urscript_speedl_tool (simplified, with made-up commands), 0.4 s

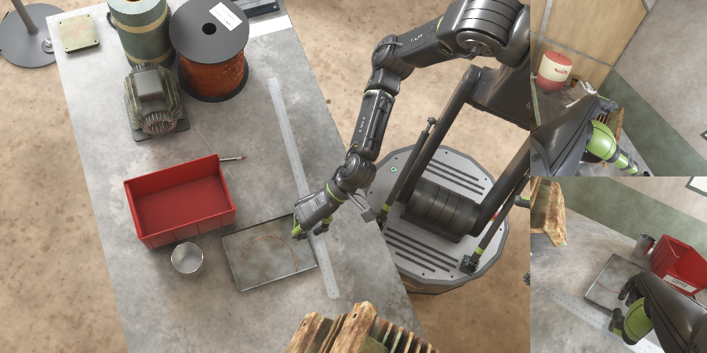R 161 1318 339, 1 95 -30, -94 -10 -33, 7, tips 17 31 106, 18 63 108, 6 44 74, -10 40 66, -21 39 59. L 434 803 207, -95 31 2, 3 4 100, 96, tips 15 12 123, 21 -106 124, 4 -106 125, -13 -107 122, -28 -104 102. Camera 1355, 4 94 35, 100 -4 0

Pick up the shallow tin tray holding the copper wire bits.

right: speedl(in_tool([-0.013, -0.007, 0.045, 0.00, 0.00, 0.00]), a=5)
right: rq_move(237)
right: set_thumb([0.000, 0.000, 0.000])
right: set_index([0.000, 0.000, 0.000])
right: set_middle([0.000, 0.000, 0.000])
right: set_ring([0.000, 0.000, 0.000])
right: set_little([0.000, 0.000, 0.000])
left: speedl(in_tool([0.000, 0.000, -0.001, 0.00, 0.00, 0.00]), a=5)
left: rq_move(0)
left: set_thumb([0.000, 0.000, 0.000])
left: set_index([0.000, 0.000, 0.000])
left: set_middle([0.000, 0.000, 0.000])
left: set_ring([0.000, 0.000, 0.000])
left: set_little([0.000, 0.000, 0.000])
